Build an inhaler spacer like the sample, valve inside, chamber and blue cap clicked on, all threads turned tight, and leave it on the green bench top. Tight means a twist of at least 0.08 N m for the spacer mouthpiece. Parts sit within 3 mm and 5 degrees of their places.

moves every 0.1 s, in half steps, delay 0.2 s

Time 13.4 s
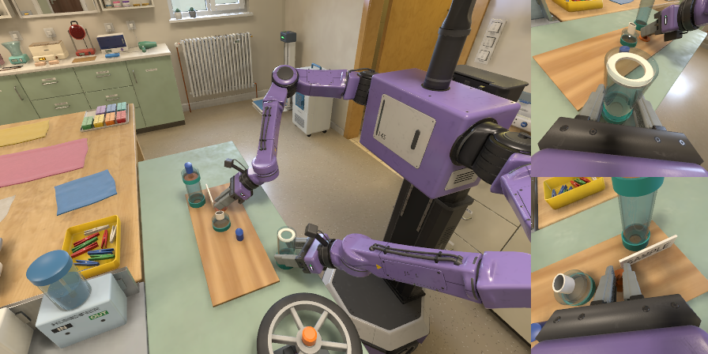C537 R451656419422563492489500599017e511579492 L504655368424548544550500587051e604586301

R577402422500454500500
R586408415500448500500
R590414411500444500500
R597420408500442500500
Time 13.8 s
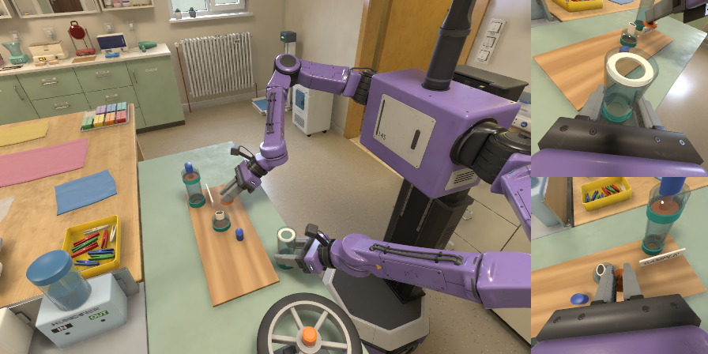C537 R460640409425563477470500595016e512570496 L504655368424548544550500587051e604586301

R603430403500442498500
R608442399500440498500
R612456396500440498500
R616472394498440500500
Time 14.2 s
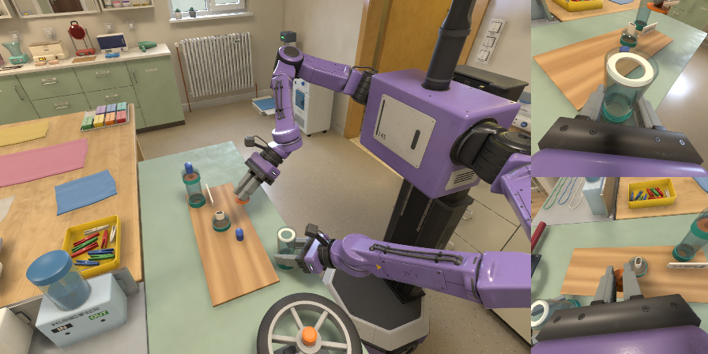C537 R476628395436563455442500582016e514564498 L504655368424548544550500587051e604586301

R619486392498442500500
R621496393498442500500
R604510401500450500500
R572526415500462500500
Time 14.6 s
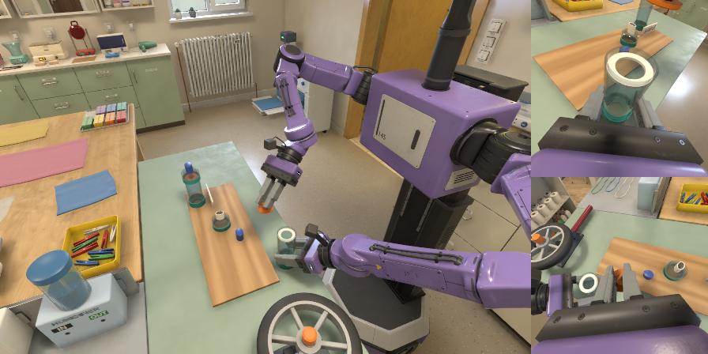C537 R494623378454563438419499559016e514562493 L504655368424548544550500587051e604586301

R541534438
R518526464498488498500
hold
hold
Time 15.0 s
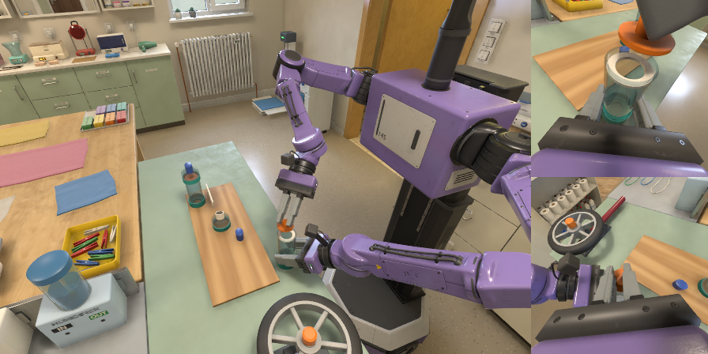C537 R506627365467563430409499542016e513564483 L504655368424548544550500587051e604586301

R500502500500500500500
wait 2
R500508500
R500516500
R500520500
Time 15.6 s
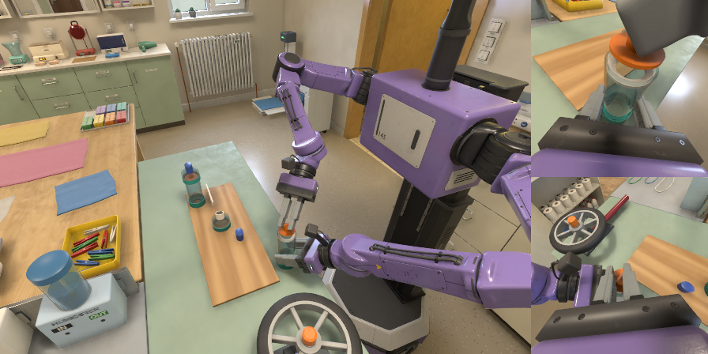C537 R506628364468563429409500541016e513566481 L504655368424548544550500587051e604586301

R498520500
R498516500
R500514500
R500510500
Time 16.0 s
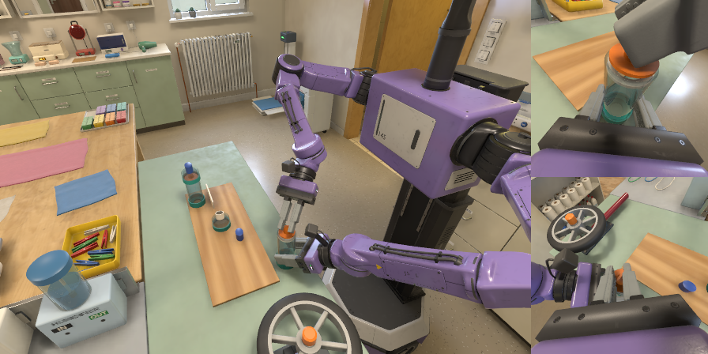C537 R506630364468563429409500541016e513567481 L504655368424548544550500587051e604586301

hold
hold
hold
R500502500500500500523
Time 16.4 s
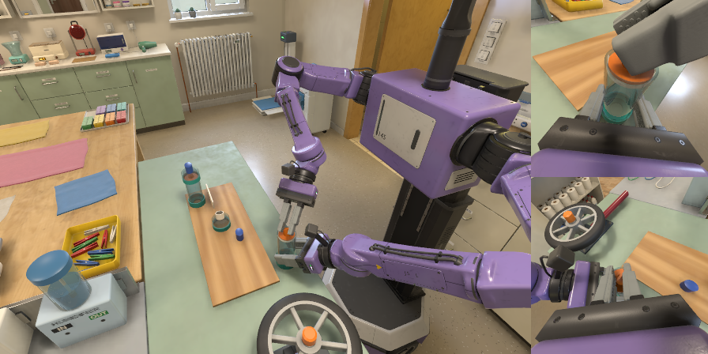C537 R506632364468563429409500541016e512568481 L504655368424548544550500587051e604586301

hold
hold
hold
R498488504502500500500
R496462516504500500500
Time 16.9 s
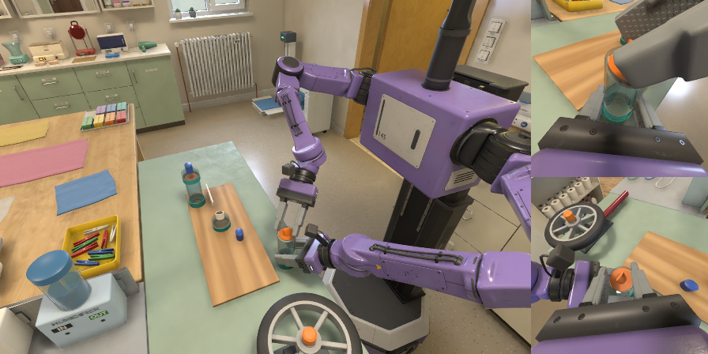C537 R506632364468563429409500541039e512568481 L504655368424548544550500587051e604586301

R474444533518498504500
R442442554538498506500e528416517
R408456566556494506500e532420506
R389474574566492503500e525444493
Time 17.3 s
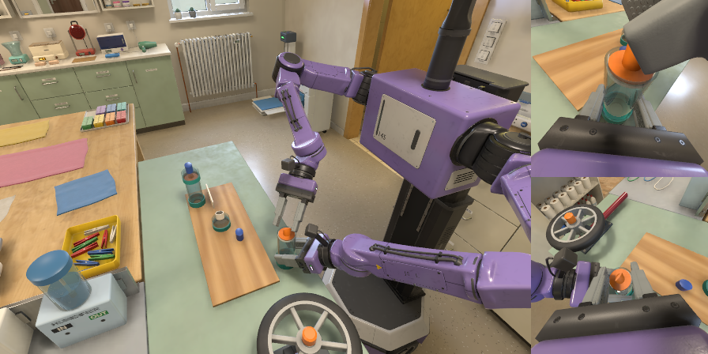C537 R505628366468564431409498541039e513564483 L504655368424548544550500587051e604586301

R383498578569486496500e514472479
R385524578566484489500
R387544578562482483500
R389554576559480478500
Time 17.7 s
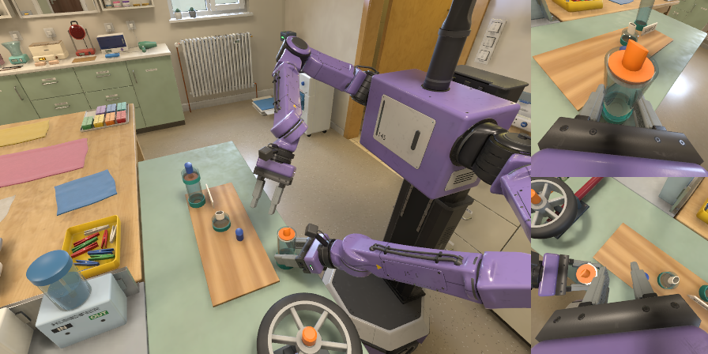C537 R489623377467582454408483535039e517554483 L504655368424548544550500587051e604586301

R393556575553478474500
R398556571548478469500
R410558565538478468500
R428566548527482473500
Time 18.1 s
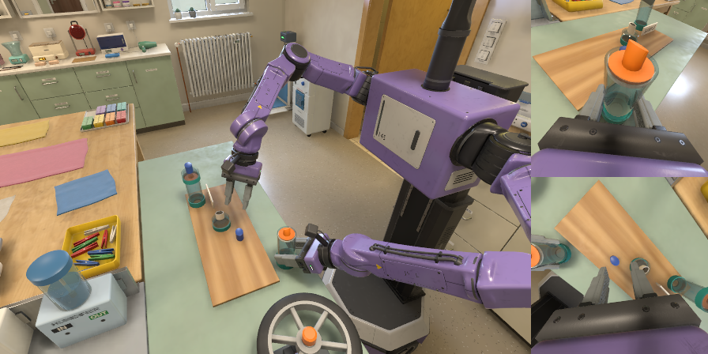C537 R471630390481596481403484519039e516559474 L504655368424548544550500587051e604586301

R452566533518488480500
R472548519
R487526509
R496510504502498500500
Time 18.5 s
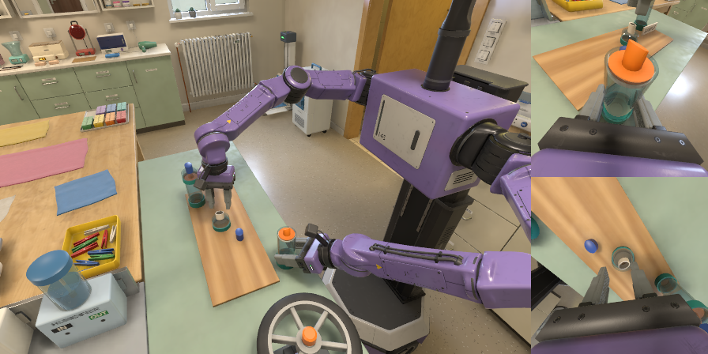C537 R458640399498600498400498508039e517573460 L504655368424548544550500587051e604586301

hold
hold
R498524502
R498544502
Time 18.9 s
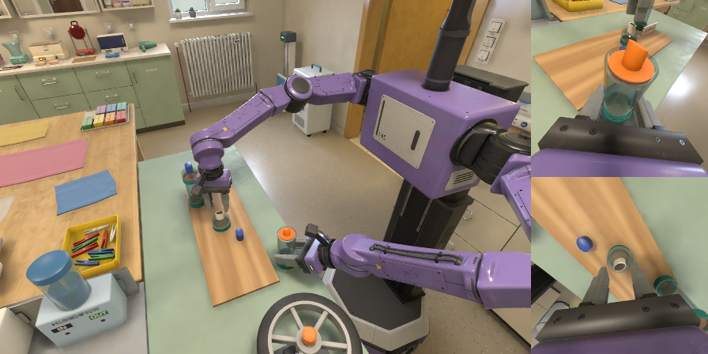C537 R457644400500600500400500506039e517577457 L504655368424548544550500587051e604586301

R500552502
R500542500500502500500
R500526500
hold
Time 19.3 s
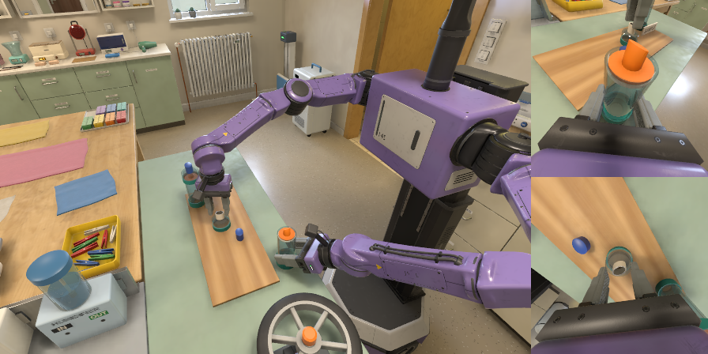C537 R457649400500600500400500506039e517580456 L504655368424548544550500587051e604586301

R500504500500500500500
hold
hold
hold
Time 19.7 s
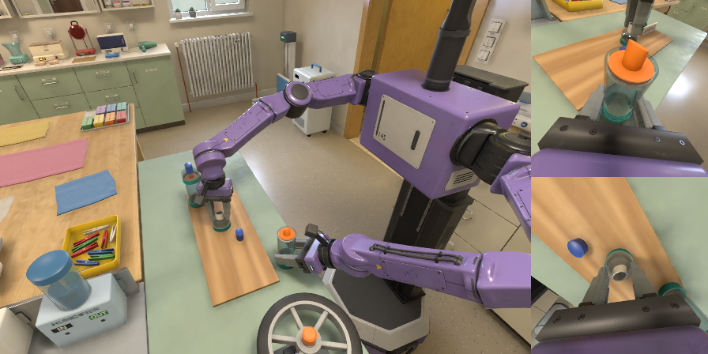C537 R457652400500600500400500507039e517581456 L504655368424548544550500587051e604586301

R498500500500500500460
hold
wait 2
R506478497500492500500
R517438488500478500500
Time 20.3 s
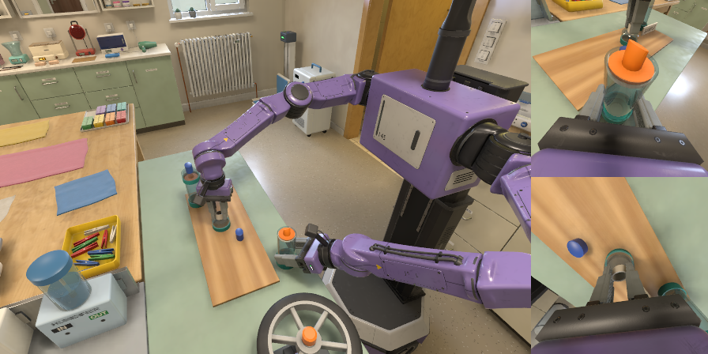C537 R457652400500600500400500507024e517582456 L504655368424548544550500587051e604586301

R535404476500456500500
R559390462500430500500
R574392452500408498500
R584396447500396498500
